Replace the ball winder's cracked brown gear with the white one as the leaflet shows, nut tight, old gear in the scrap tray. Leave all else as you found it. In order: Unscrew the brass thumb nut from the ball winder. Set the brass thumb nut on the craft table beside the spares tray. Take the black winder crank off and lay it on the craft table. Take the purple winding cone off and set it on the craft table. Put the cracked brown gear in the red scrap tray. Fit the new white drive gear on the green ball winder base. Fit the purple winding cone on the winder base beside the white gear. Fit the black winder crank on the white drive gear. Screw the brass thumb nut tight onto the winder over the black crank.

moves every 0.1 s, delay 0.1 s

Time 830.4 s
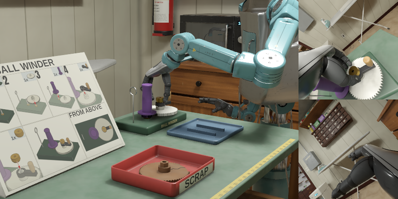C512 R576625800413495450454471584096t515488623i521606624m504606625e645572790 L507578631500600500586500449039t518484625i521430625m504430625e590545590

L486500517t496494499
L495499521t500492499
L507500520t504491500
L517500515t508493500
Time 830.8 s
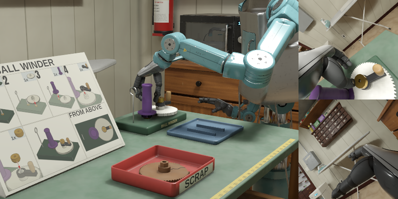C512 R575625800413495450454471584096t515488623i521606624m504606625e645572790 L502577637500600500586500448033t506478623i521430625m504430625e585547594

L523502504t510499501
L524503492t509505502
L517503483t505510502
L507503478t500513502
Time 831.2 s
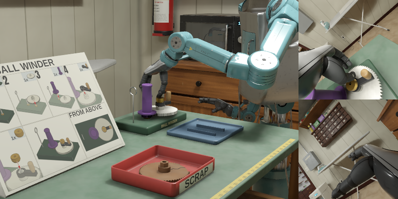C512 R576625800413495450454471584096t515488623i521606624m504606625e645572790 L510577638500600500586500448021t521466623i521430625m504430625e592546590

L494502479t496512502
L484501485t492508501
L479500497t491502500
L479500508t493497499
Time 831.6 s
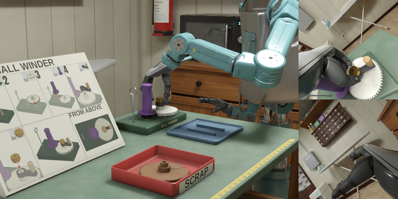C512 R576625800413495450454471584096t515488623i521606624m504606625e645572790 L507578631500600500586500449039t518484625i521430625m504430625e590546590

L486499517t496494499
L495499521t500492500
L507500519t504492500
L517500515t508493500
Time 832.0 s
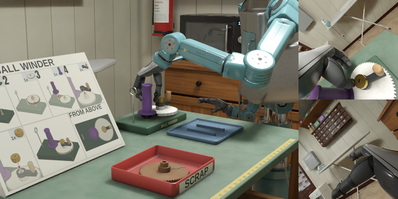C512 R575625800413495450454471584096t515488623i521606624m504606625e645572790 L502577637500600500586500448033t506478624i521430625m504430625e585547594

L523502504t510498500
L524503493t509505501
L517503483t506510502
L509502478500497499500t500514503
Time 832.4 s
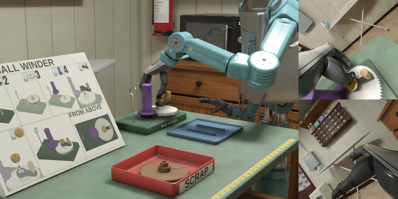C512 R576625800413495450454471584096t515488623i521606624m504606625e645572790 L510577638500600500586500448021t520466622i521430625m504430625e592547590

L505502480500483500500t496513503
L504502487500468500500t493509502
L504501496500460500500t494502500
L502499500499458500500t497498499
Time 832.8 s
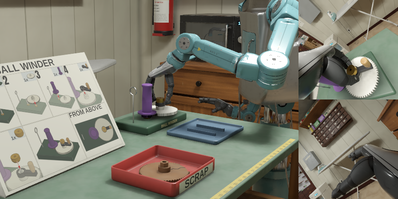C512 R576625800413495450454471584096t515488623i521606624m504606625e645572790 L512578631500600500597500476036t517481625i521430625m504430625e595548589

L501500501499458500500t498496499
L500500500500461500500
L501500500500474500500t500498500
hold
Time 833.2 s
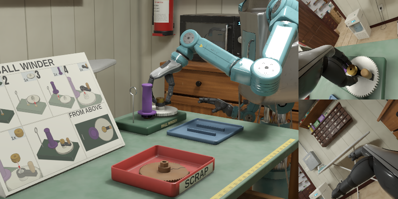C512 R576625800413495450454471584096t515488623i521606624m504606625e645572790 L512578631500600501595500532032t515477624i521430625m504430625e590554597

hold
hold
L500500501
hold
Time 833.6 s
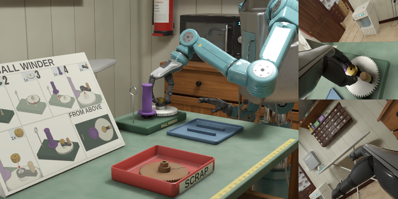C512 R576625800413495450454471584096t515488623i521606624m504606625e645572790 L513578631500600500593500536031t515476624i521430625m504430625e590555597

Lt500497500i500503500m500502500
Lt500495500i500505500m500508500
Li500505500m500510500
Lt500496500i501500500m500504500
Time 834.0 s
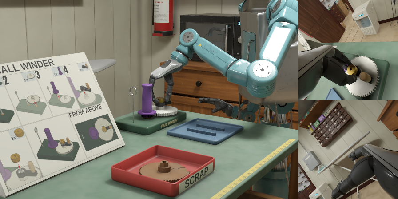C512 R576625800413495450454471584096t515488623i521606624m504606625e645572790 L512578631500600500593500536023t515473624i521432626m504436625e590555597

L500500500t500499500i500502500m500499500
Lt501488497i500509498m500501499
Lt502477492i499517494m500506497
Lt503470488i499522492m500509496
L500500500500503500500
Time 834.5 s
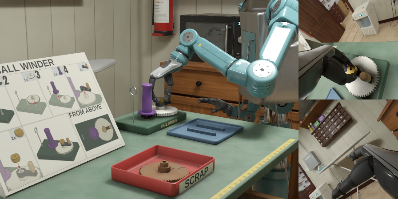C512 R576625800413495450454471584096t515488623i521606624m504606625e645572790 L513578631500600500593500536018t515470624i521434625m504439624e590555598

L499500500500520500500i499522492
L499500499500538500500
L499500499500547500500
L499501500500549500500
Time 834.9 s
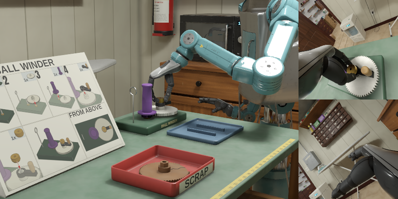C512 R576625800413495450454471584096t515488623i521606624m504606625e645572790 L512578631500600500600500492018t514469624i522434625m504439624e594549590

L499500500500550500500
L499500500501550500500
L499500500501550500500
L500500500500550500500
